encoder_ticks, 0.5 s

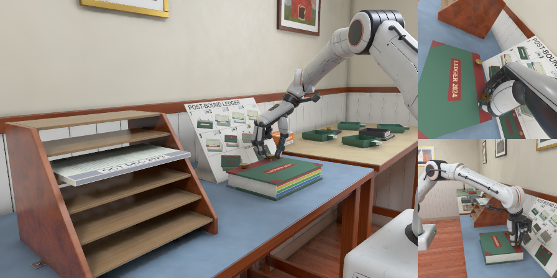R joints 34 47 64 13 89 -132, 679 -258 80, 1 0 -100, 51 86 0, 19, tips 28 45 177, 28 89 178, 3 82 177, -14 60 88, -31 58 79. Torso joints 473. Base. Camera -50 674 351, 74 -65 -18, -66 -75 -2
2435,2583,2781,2193,3057,541,19,28,45,177,28,89,178,3,82,177,-14,60,88,-31,58,79,473,0,0,2048

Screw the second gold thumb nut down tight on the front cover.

2435,2583,2782,2193,3057,541,24,12,42,177,42,79,178,15,93,177,-14,60,87,-30,58,78,473,0,0,2048
